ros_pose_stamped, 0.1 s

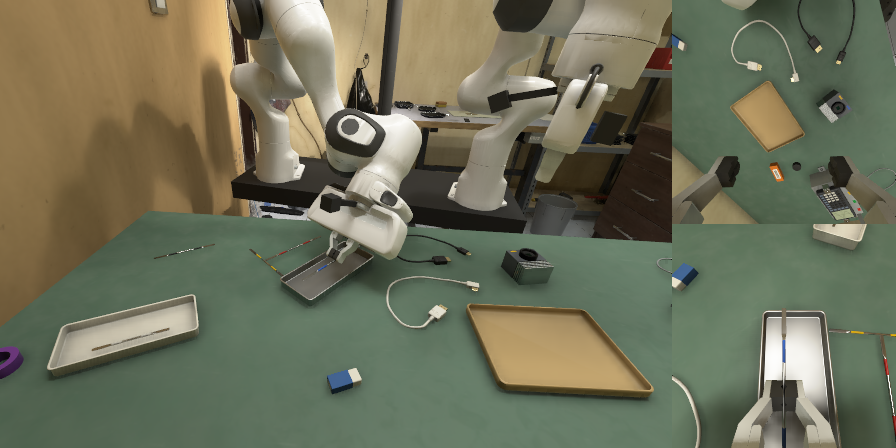R 653 22 53, 61 -33 -72, -47 -88 0, 2. L 640 320 253, 5 -12 -99, -93 36 -9, 80. Camera 1141 134 396, -85 -20 -49, -25 97 3
right_pose: {position: {x: 0.6531, y: 0.0217, z: 0.0526}, orientation: {x: 0.900, y: -0.223, z: 0.364, w: 0.091}}
right_gripper: {position: 0.0018}
left_pose: {position: {x: 0.6396, y: 0.3198, z: 0.2527}, orientation: {x: 0.564, y: -0.823, z: 0.065, w: 0.016}}
left_gripper: {position: 0.0800}

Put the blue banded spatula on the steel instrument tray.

right_pose: {position: {x: 0.6540, y: 0.0205, z: 0.0467}, orientation: {x: 0.901, y: -0.223, z: 0.360, w: 0.091}}
right_gripper: {position: 0.0000}
left_pose: {position: {x: 0.6396, y: 0.3195, z: 0.2527}, orientation: {x: 0.564, y: -0.823, z: 0.064, w: 0.016}}
